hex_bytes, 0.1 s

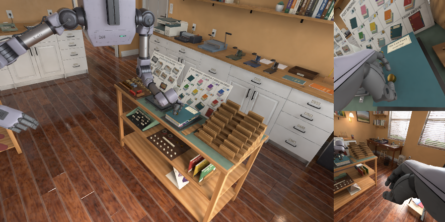R -528 560 649, 33 85 41, 90 -15 -41, 14, tips 15 32 125, 22 62 125, 5 61 126, -11 40 66, -27 37 60. L 141 805 1164, 0 100 0, -46 0 -89, 17, tips 15 -24 108, 23 -69 110, 5 -44 74, -11 -40 66, -27 -37 60. Base. Camera 867, 5 56 82, 100 -8 0

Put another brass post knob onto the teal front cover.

800800800800800800DAD8008008008008008008008008008008008008008008007FF802821800800800D08800800800800800800800800800800800800800800800800800800
